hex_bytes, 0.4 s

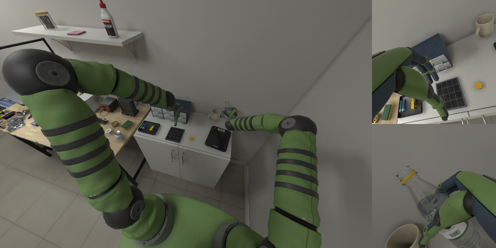R 335 701 762, -19 62 77, 85 -29 44, 57, tips 15 -6 145, 22 64 143, 6 67 144. L -62 581 559, 0 100 -4, -11 -4 -99, 61, tips 15 1 145, 23 -75 144, 6 -76 144. Camera 841, 0 74 67, 100 0 0

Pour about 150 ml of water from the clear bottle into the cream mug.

7048108A679056F679A4180080080080080E80B800800800AC26DFC097D98026E88FF8007E88048008037FE7FF8027FE
